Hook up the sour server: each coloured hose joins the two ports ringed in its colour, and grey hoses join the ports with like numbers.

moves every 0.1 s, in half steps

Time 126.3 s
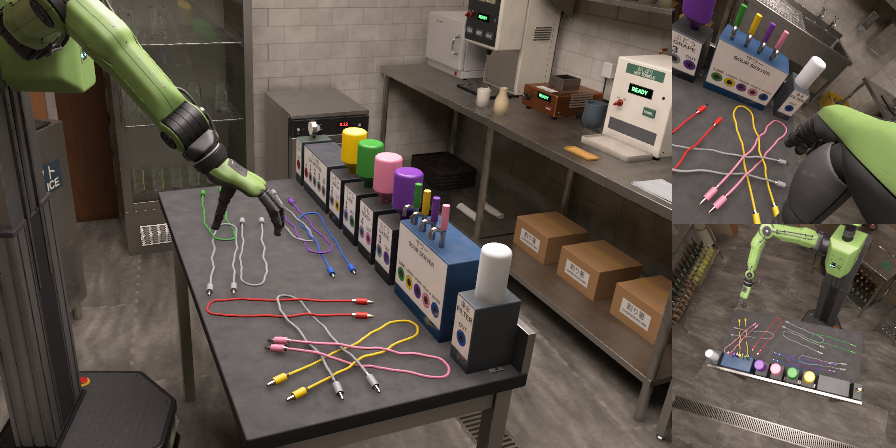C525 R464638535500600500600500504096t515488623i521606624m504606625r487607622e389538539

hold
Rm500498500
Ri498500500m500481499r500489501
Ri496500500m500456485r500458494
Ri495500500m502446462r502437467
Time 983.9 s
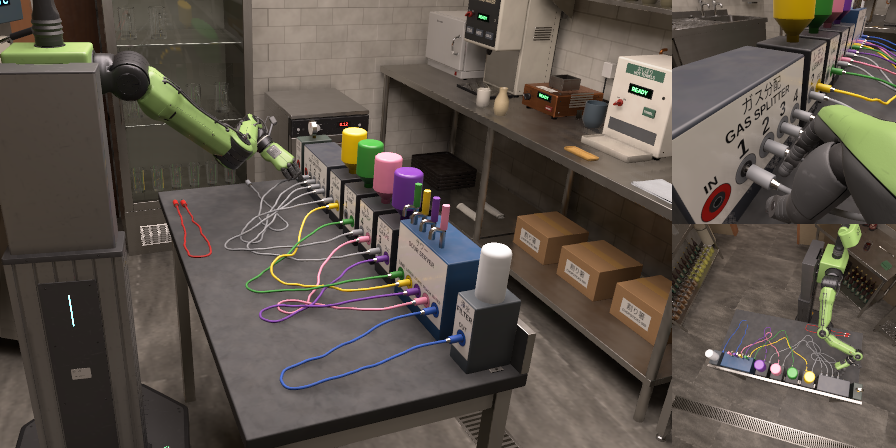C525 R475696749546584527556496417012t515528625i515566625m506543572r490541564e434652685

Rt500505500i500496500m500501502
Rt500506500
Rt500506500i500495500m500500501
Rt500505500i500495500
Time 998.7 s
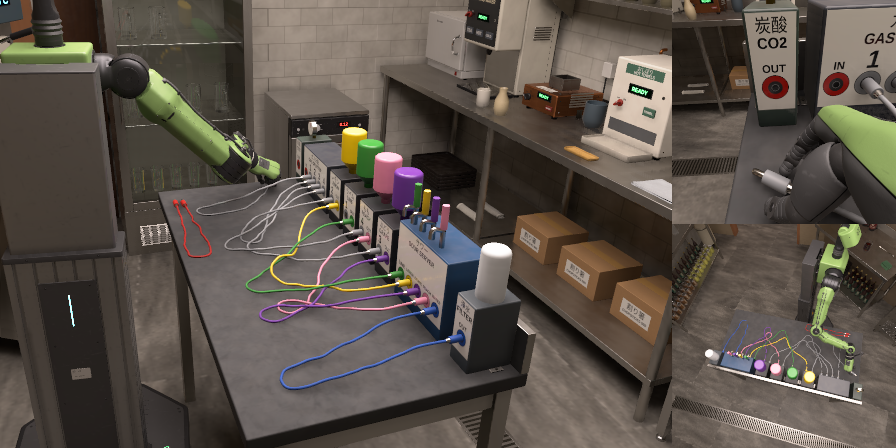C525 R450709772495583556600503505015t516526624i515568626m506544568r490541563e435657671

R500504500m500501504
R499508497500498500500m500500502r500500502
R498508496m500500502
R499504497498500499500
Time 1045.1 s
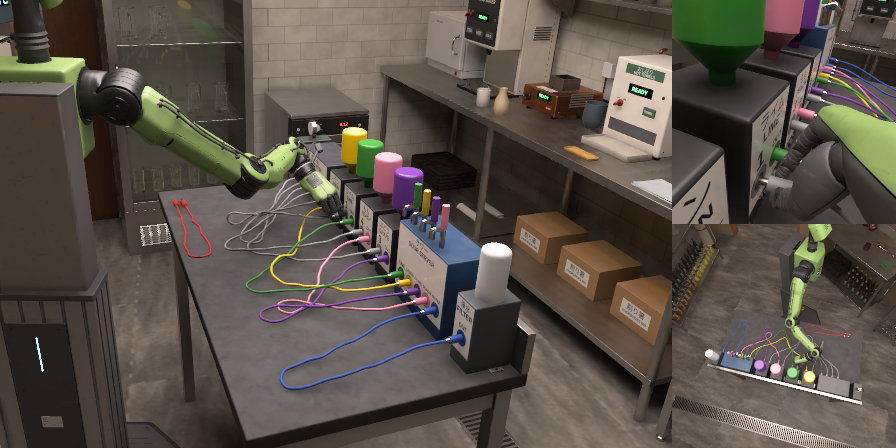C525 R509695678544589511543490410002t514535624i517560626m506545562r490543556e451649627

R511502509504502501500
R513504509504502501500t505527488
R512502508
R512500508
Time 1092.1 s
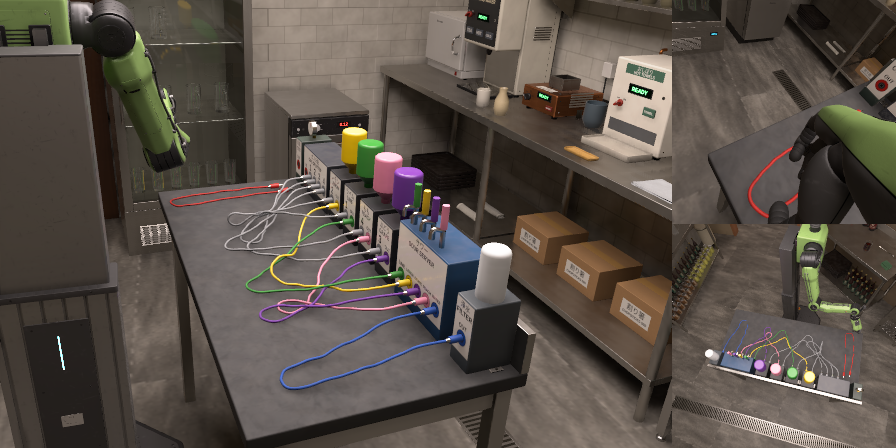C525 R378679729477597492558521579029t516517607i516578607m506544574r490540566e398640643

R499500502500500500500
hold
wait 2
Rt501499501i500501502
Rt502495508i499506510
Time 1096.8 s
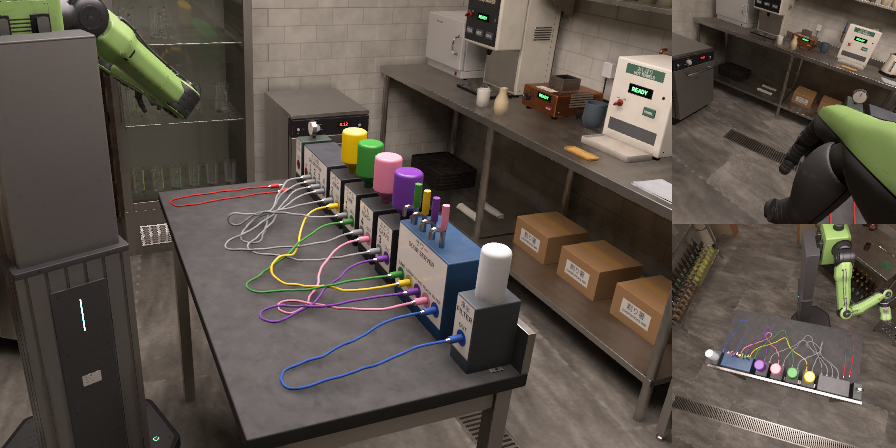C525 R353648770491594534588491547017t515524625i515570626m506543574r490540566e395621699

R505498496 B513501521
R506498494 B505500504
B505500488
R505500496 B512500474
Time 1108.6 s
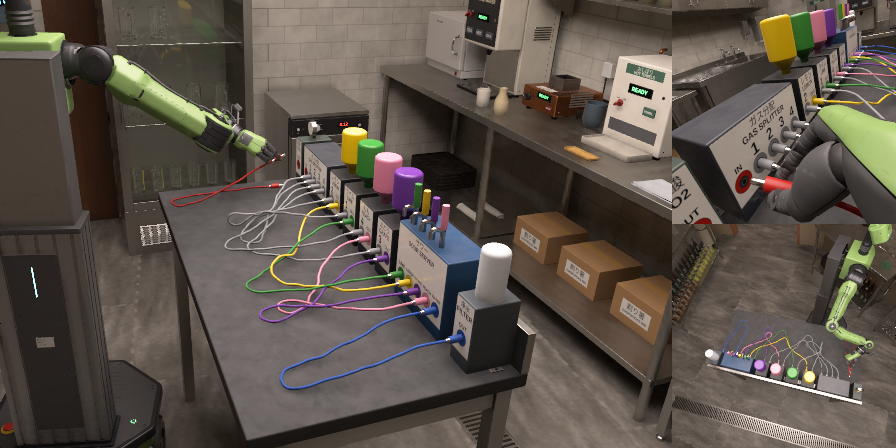C525 R457682759564567537557490418004t515533624i516559626m507545563r490544555e419643691

R519506500493508503500
R535512502491516506500t502511497i501489496
R544522503491520511500
R547528502490522515500
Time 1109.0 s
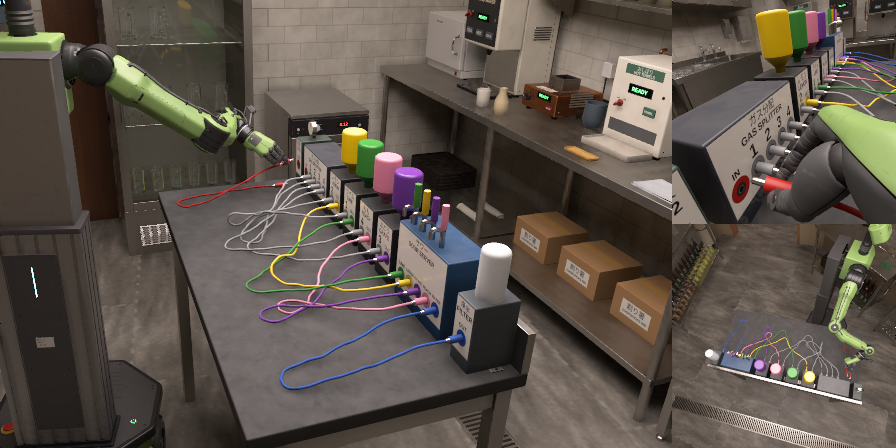C525 R465687759564573524547488413004t516533624i516559626m507545563r490544555e417645697

R538534501490522519500t502512496i502488496
R527534503492520519500t501515495i502486495
R515530503496514517500t502517494i503484494
R508524503497508512500t502519493i503482493
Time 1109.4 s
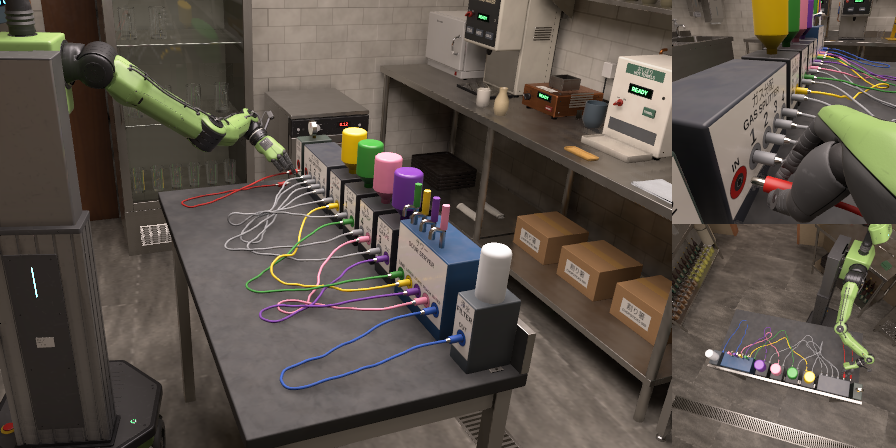C525 R470694759555582512537489408003t515534624i516559626m507545563r490544556e412647707

R502514501498504506500t502516495i503484495
Rt502510497i502489497
hold
R500498500500500500500t501510497
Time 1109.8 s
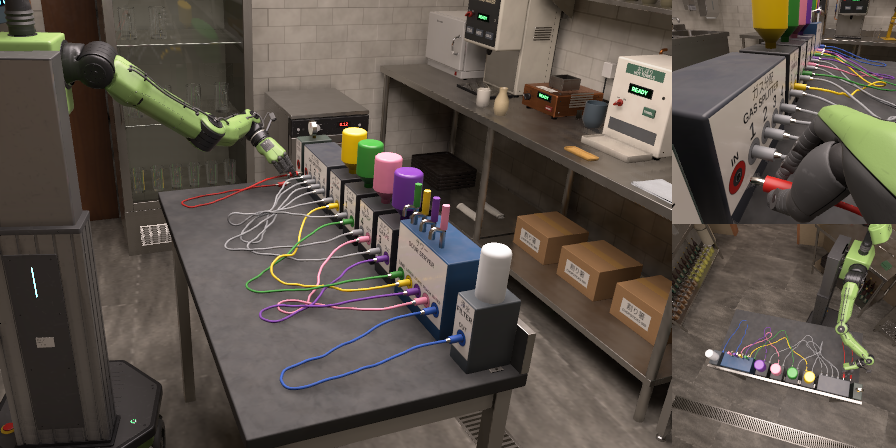C525 R471695759554583511536489407004t516533624i516559626m507545562r490544556e411648709

hold
R502500501
R508500506502500501500
R514500507504500501500
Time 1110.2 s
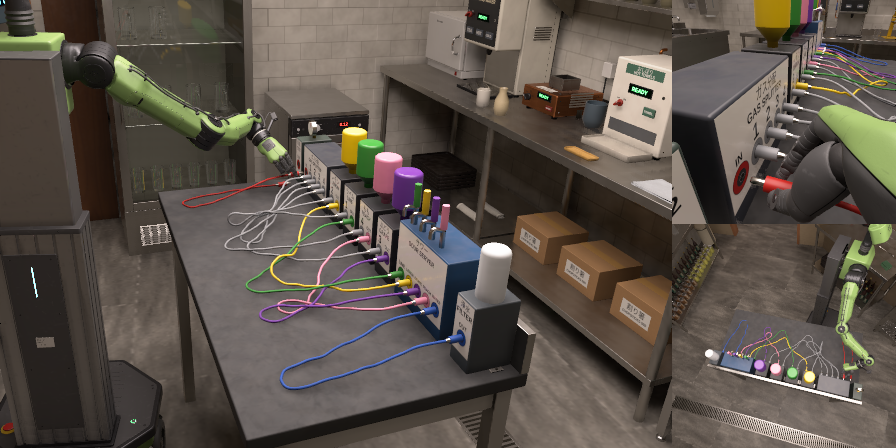C525 R472695760554584512536490407004t516533624i516559626m507545562r490544556e411647710

R516500506
R513500506502500501500
R511500505502500501500
R509500504503500499500
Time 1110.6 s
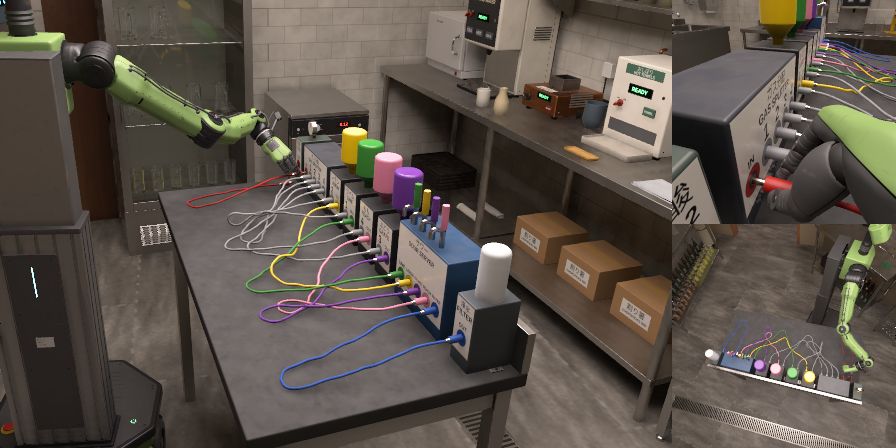C525 R475696761553584514536492407004t516533624i516559626m507545562r490544556e411646712

R506500502
hold
R502498501500500500500t502513496i502486495
Rt502515495i502484494
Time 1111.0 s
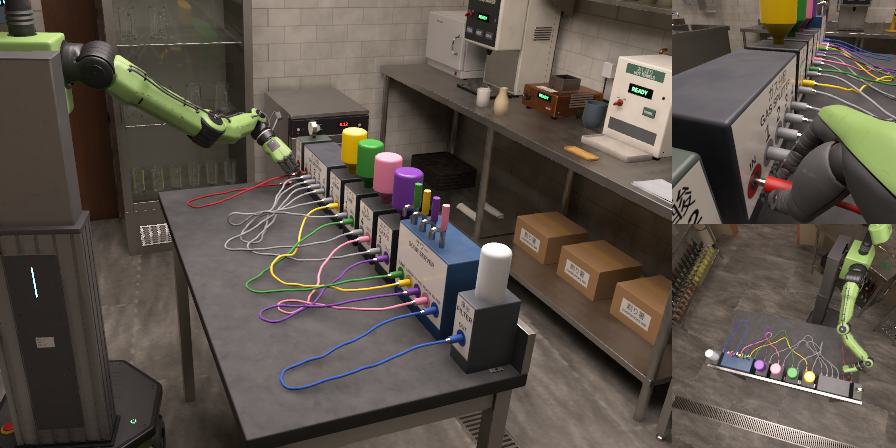C525 R475695761553584514536493407003t515534624i516559626m507545562r490544556e411646712

R503500502t503520493i503479491
R505500503502500501500t504525490i505474489
R507498504t505528488i506472487
R508498506
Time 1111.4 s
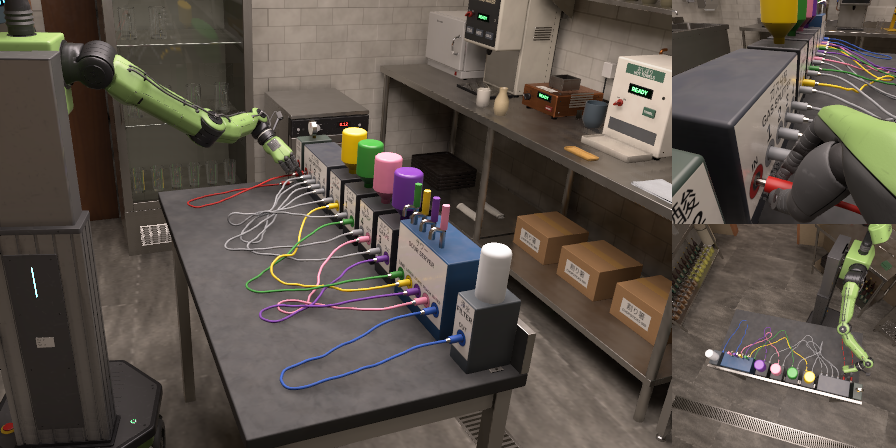C525 R476695761553584514536493407002t515534624i516559626m507545562r490544556e411646713

R510500507503500499500i506471486
R512500508
R512500508502498501500
R512500508502498501500
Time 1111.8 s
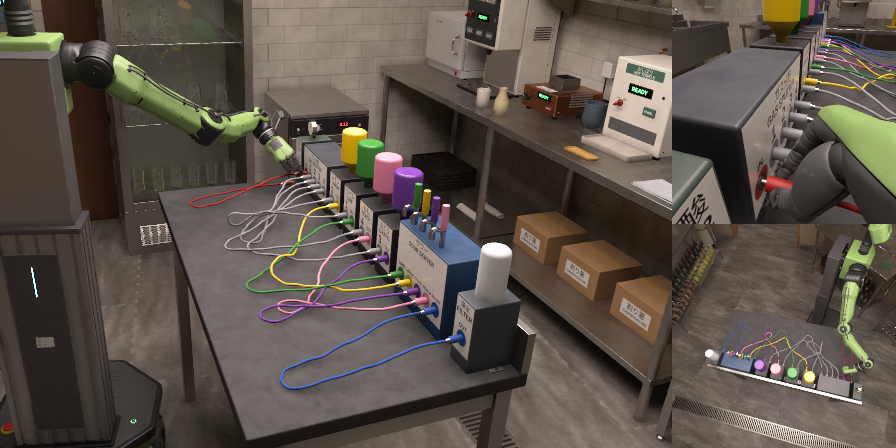C525 R477695762552584515536495407002t515535624i516559626m507545562r490544556e411645714

R513500509
R512502508503500499500
hold
hold
R507502504t505519493i504479491
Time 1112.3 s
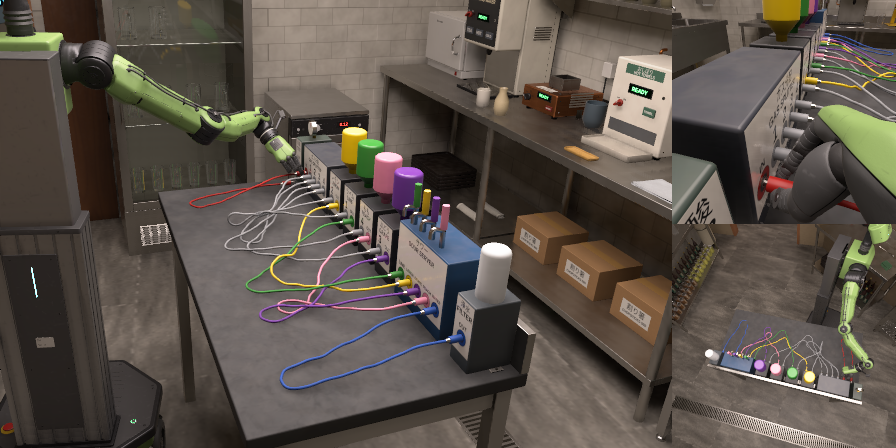C525 R477695762552584516535496406002t514535624i516559626m507545562r490544556e410645714

R502502504500498500500t501506498i501493498
R501502503498498499500t500499500i500501500
R497502501498496499500t500497500i500501500
R486500496492488497500t500496500i500502500
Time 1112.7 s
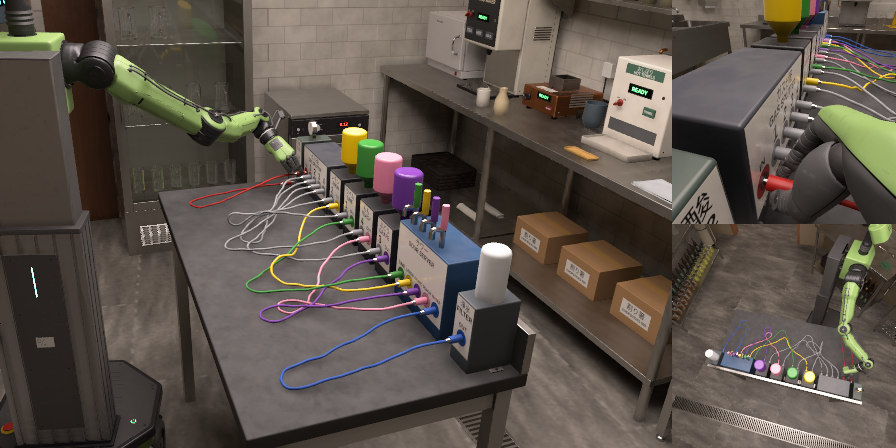C525 R477695762552584515536495407005t514534624i515562627m507545562r490544556e411645713

R476500489486478496500t500495500i500503499m500500501
R474502488484472494500i499505499m500500502r500498504
R479502488485472497500t501497501i500504499m500499507r500499505
R487502494491484499500i500501500m500499505r500499505
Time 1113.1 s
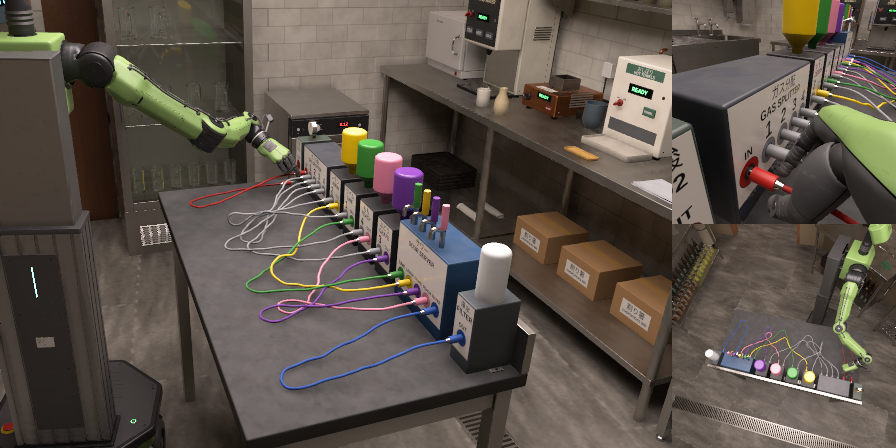C525 R472695760552584516553484417012t514529624i515567626m507544565r490542559e413647704

Ri500499500m499499507r500499505
Rm499500505r500499505
Rm500500505r500499504
Rt500505500i500495500
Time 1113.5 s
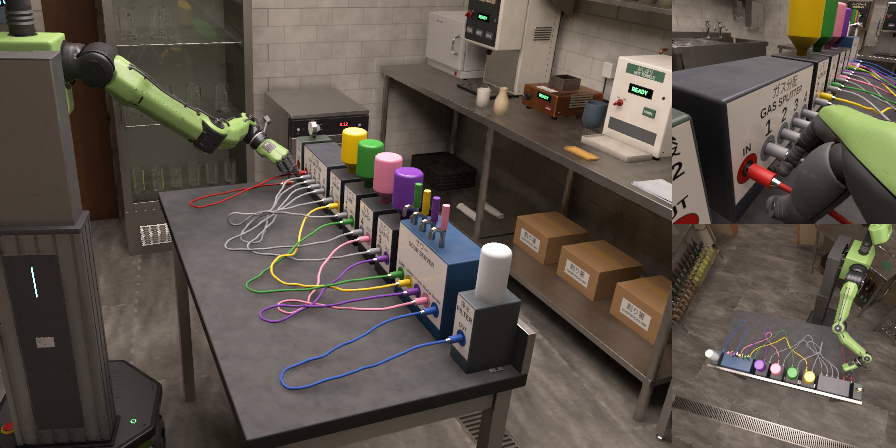C525 R471696760552584516554483418012t515528625i515567626m506543572r490541564e413647703

Ri500494500
Rt500505500i500494500
Rt501505500i501494500
Rt500505500i501494500
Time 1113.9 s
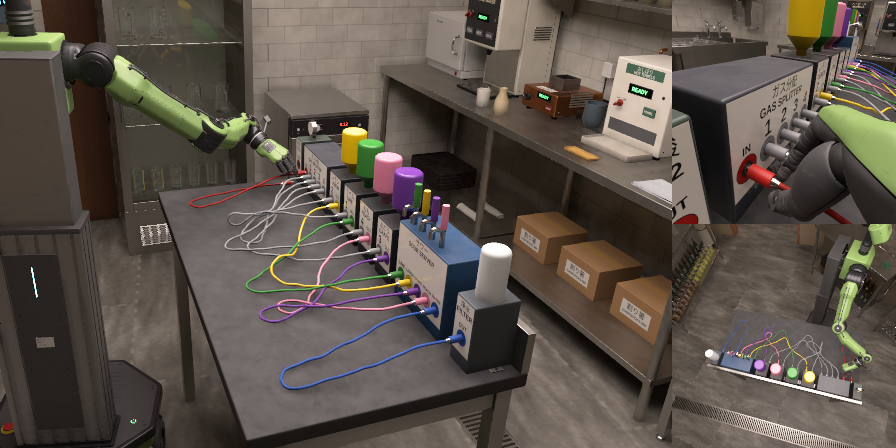C525 R471696760552584516554483418003t515534625i516560626m507543574r490541566e413647703

Rt500505500i501494500
Rt500505500
Rt500502499
Rt501514495i503483494m500500498r500500499
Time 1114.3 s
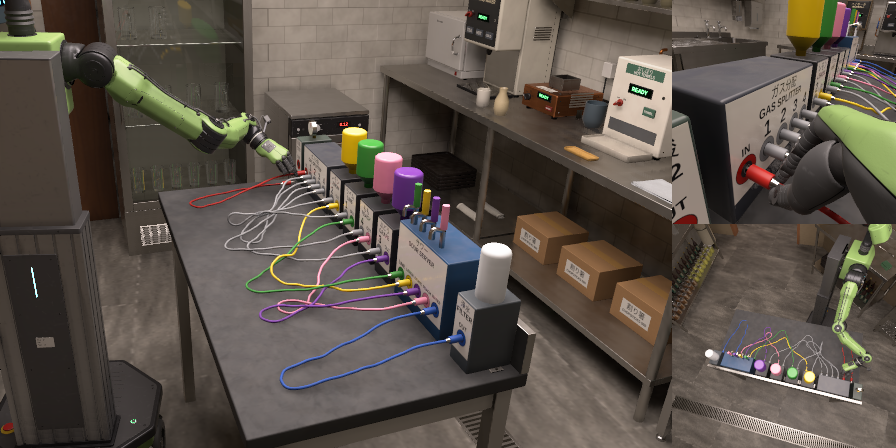C525 R471696760552584516554483418000t515537625i516558627m507543574r490541566e413647703

Rt503526489i505471487m500500497r500500497
Rt504533485i507465482m500500497
R502500501m500500497r500500497
Rm500500497r500500497
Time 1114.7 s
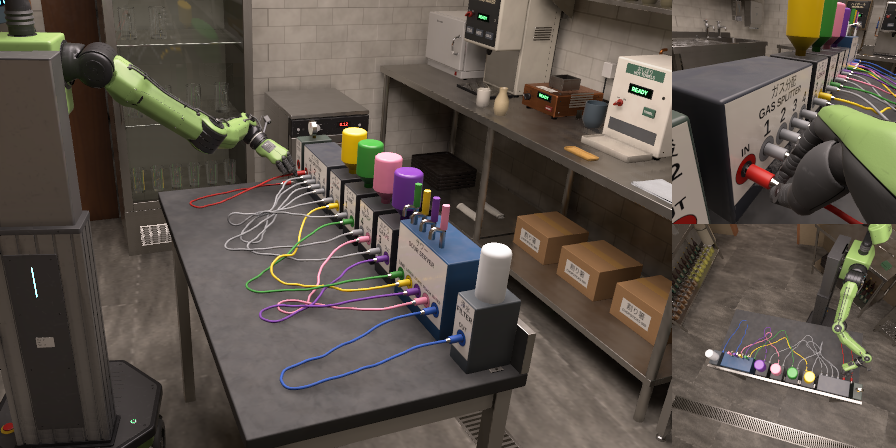C525 R471696759552584516554483418000t515539624i516556626m507544571r490541562e413647703

R503500502m500500497
R507500504m500500497r500500497
R510498507m500500497
R515498510502498501500m500500497r500501497
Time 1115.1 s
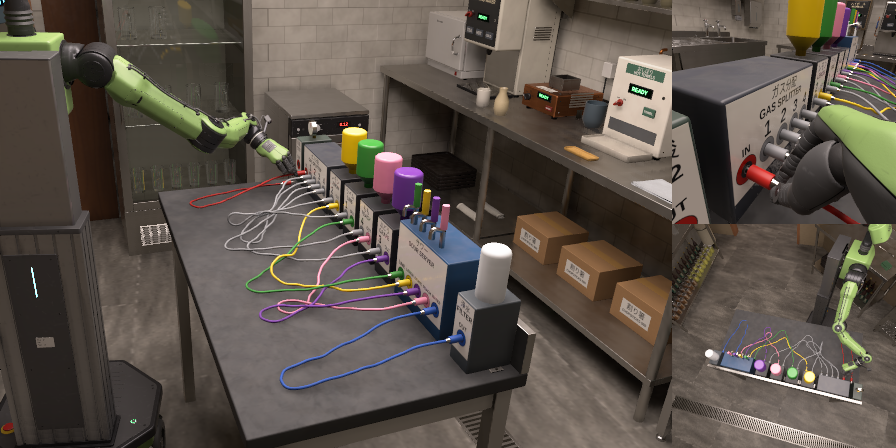C525 R472695760551584516554483418000t515538625i516556627m507544567r490541559e413647704

R522500514504498501500m500500497
R528500516r500501498
R529498514504498501500m500501498r500501499
R524498514503498499500
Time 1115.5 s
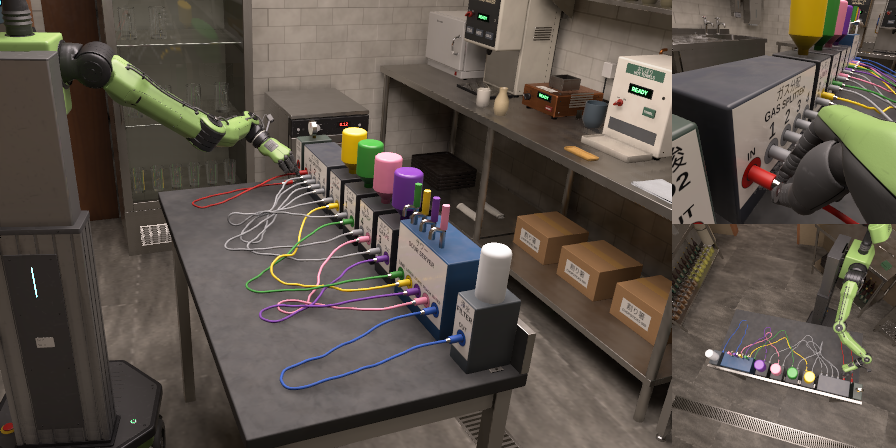C525 R473695760551585517554484417000t513539624i516556627m507544564r490542556e413647705

hold
hold
R518500509t505528487i506469484m500500501
R511502505501496498500t504512494i503486493m500498503r500499504
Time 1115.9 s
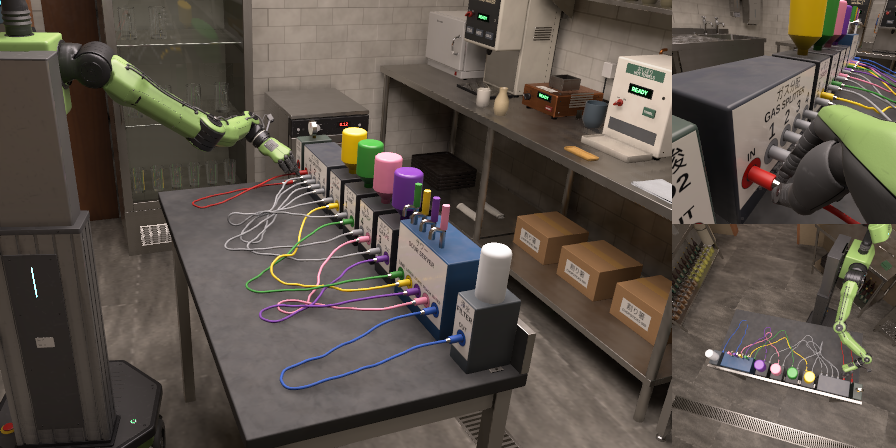C525 R473695760551585517553484417000t513539624i516556627m507545563r490542556e413647705

R505502503499496497500t502493499i500505498m500500506r500497507
R497500501498498499500t502485500i499512499m500499506r500497507
R492496497t501484501i499513500r500499506
R489492495497500498500t500490501i499512500m500500502
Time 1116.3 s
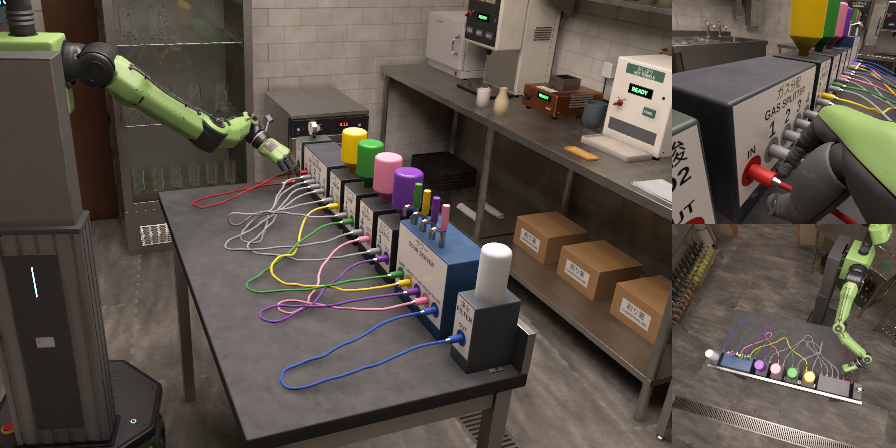C525 R472695760551584516554483418014t515527624i515567625m507543570r490539564e413647704

R481474492497498493500t500497500i500503500m500500502r500501502
R475458491499494487500i500499500
R467452488502488482500t500501500m499500502
R459456482503484481500m499500502
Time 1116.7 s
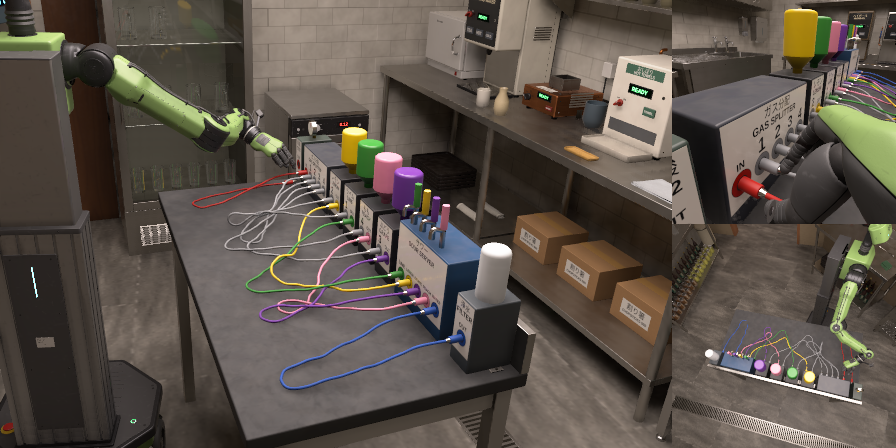C525 R468689759556581517556479420018t515524624i515570625m507543572r490540566e417645698

R456468483506482484500m500500502
R460482488505482489500
R476494493503488495500
hold
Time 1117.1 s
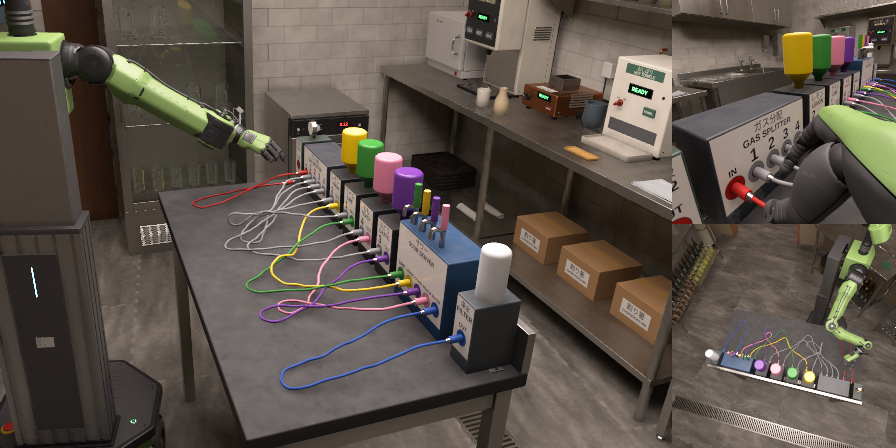C525 R459682756562573529564475427017t515524624i515570625m507543574r490540566e421640690

hold
R500500500500500500500
hold
hold
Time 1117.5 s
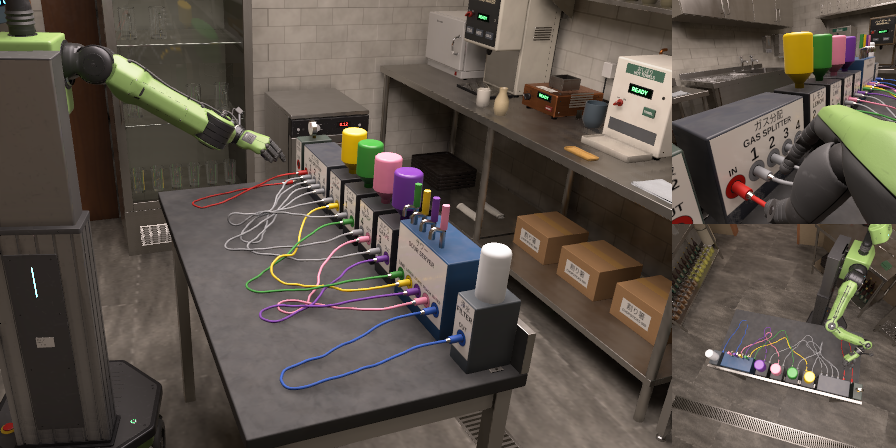C525 R459683756562573529564475427017t515524624i515570625m507543574r490540566e421640690

B501500500
B510500503
B524500508
B535500511
